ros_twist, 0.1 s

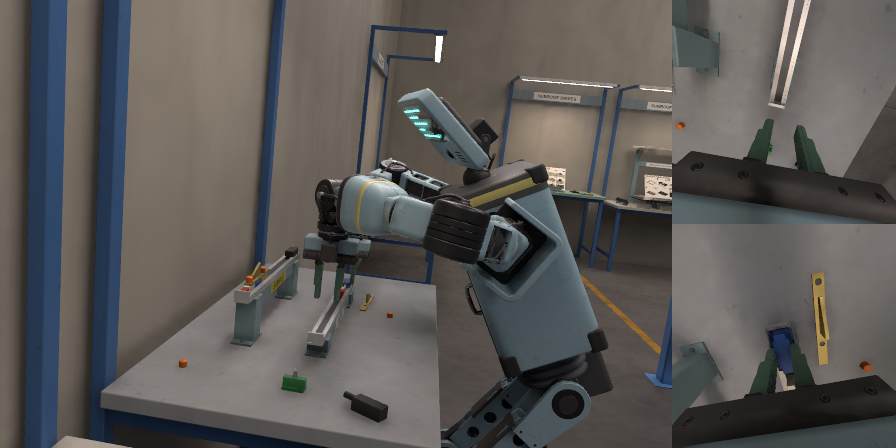R 434 -117 67, 1 0 -100, -100 1 -1, 20. L 422 358 153, 0 0 -100, -100 1 0, 30. Base. Camera 252 1568 501, 13 -98 -16, -98 -15 10

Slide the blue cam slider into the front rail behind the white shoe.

right_twist: {linear: {x: 0.004, y: 0.058, z: 0.000}, angular: {x: 0.00, y: 0.00, z: 0.00}}
right_gripper: {position: 0.000}
left_twist: {linear: {x: 0.000, y: 0.000, z: 0.000}, angular: {x: 0.00, y: 0.00, z: 0.00}}
left_gripper: {position: 0.030}
cmd_vel: {linear: {x: 0.000, y: 0.000}, angular: {z: 0.00}}
